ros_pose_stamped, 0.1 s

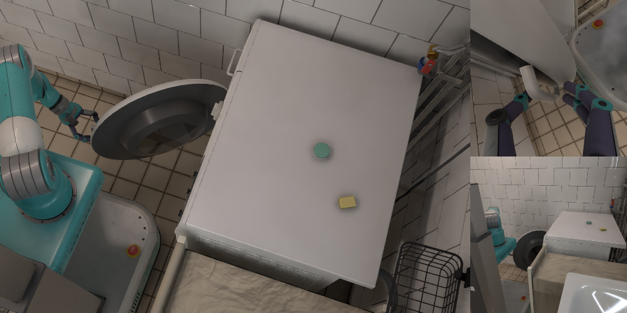R 350 57 486, -8 -68 -73, -87 41 -28, 37, tips 0 -26 123, 10 26 123, -10 25 123. Camera -184 -499 2067, 36 6 -93, 31 -95 6
pose: {position: {x: 0.3499, y: 0.0573, z: 0.4862}, orientation: {x: 0.456, y: -0.810, z: 0.297, w: 0.217}}
gripper: {position: 0.0373}
thumb: {thumb_x: 0.0000, thumb_y: -0.0260, thumb_z: 0.1227}
index: {index_x: 0.0097, index_y: 0.0261, index_z: 0.1229}
middle: {middle_x: -0.0097, middle_y: 0.0252, middle_z: 0.1229}

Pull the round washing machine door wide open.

pose: {position: {x: 0.3515, y: 0.0606, z: 0.4909}, orientation: {x: 0.475, y: -0.810, z: 0.282, w: 0.197}}
gripper: {position: 0.0370}
thumb: {thumb_x: 0.0000, thumb_y: -0.0261, thumb_z: 0.1226}
index: {index_x: 0.0097, index_y: 0.0250, index_z: 0.1230}
middle: {middle_x: -0.0097, middle_y: 0.0243, middle_z: 0.1228}
